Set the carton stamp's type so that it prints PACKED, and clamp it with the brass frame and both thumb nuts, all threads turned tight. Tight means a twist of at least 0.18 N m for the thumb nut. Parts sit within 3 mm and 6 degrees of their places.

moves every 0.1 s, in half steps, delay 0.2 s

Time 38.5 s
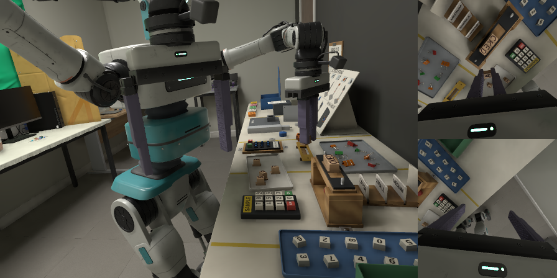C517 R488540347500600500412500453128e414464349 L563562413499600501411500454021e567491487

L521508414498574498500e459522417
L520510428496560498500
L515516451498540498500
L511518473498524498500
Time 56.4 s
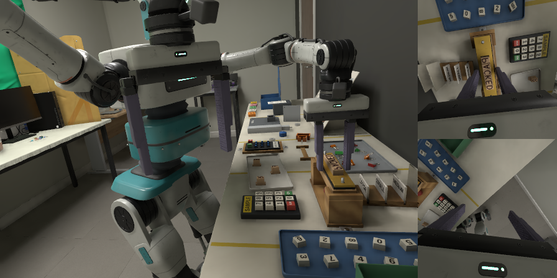C517 R488540347500600500412500453128e414464349 L569574397500600500402500519049e562501472

L525468547500482500500
L542478577500472500500e532476572
L552486598500466500500
L557490609500460502500
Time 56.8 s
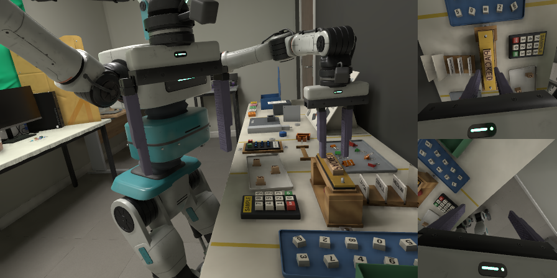C517 R488540347500600500412500453128e414464349 L575566407501600500400501506039e567496482

L558494613502458502500
L558498613502460500500e515494602
L556500615502460500500e507494601
L550500618502458500500e501502599
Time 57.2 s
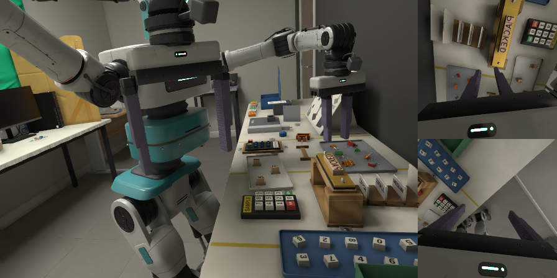C517 R489540347500600500412500453128e414464349 L587565431500600499403500476039e572495506

L541502619502456500500e493504602
L525500621500454500500e484504607
L510498626500452500500e476506610
L492500626502452502500e466510611
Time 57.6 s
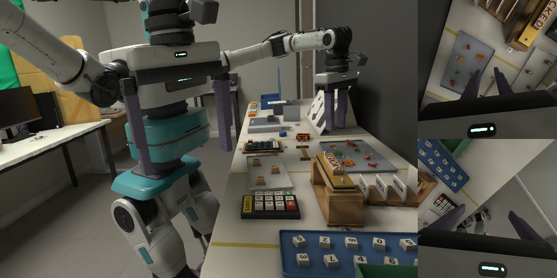C517 R488540347500600500412500453128e414465349 L596565454500600499414500449039e571495529

L476500624502454502500e456512608
L461500618502456500500
L447500615502456500500
L436500610502456502500
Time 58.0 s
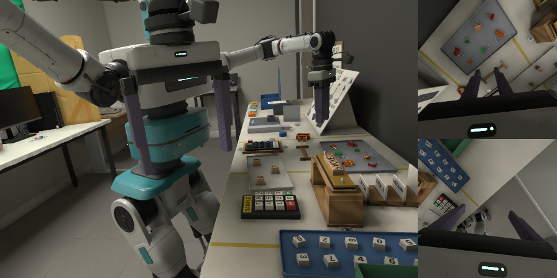C517 R488540347500600500412500453128e414464349 L592565485501600499441500419039e561498554

L432500607502458502500
L428504605502460502500
L428512605502460500500
L433530601502462500500e384556566
